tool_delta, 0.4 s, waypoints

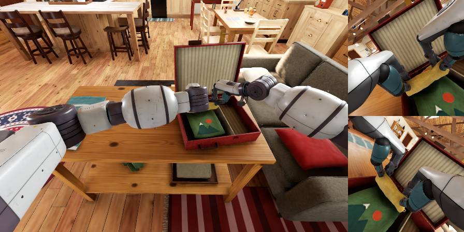R 221 503 625, -16 94 29, -59 -33 73, 1, tips 26 40 153, 30 63 155, 6 59 154. L 102 503 605, 4 94 34, 10 33 -94, 2, tips 19 -40 153, 31 -62 155, 4 -63 155. Base. Head 0 45. Camera 1449, 0 71 71, 100 0 0

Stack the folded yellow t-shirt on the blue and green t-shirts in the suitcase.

R534426525493497498499t500536486i498474488m501490494 L503579526508500501498t507463485i497524488m503513493 B500500500
